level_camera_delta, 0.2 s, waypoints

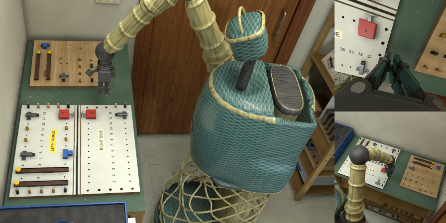R -111 1371 1405, 0 100 0, -13 0 99, 8. Base. Camera 1472, 10 72 69, 99 -14 0

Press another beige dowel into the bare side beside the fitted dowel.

R504516470499500500492 B500500500
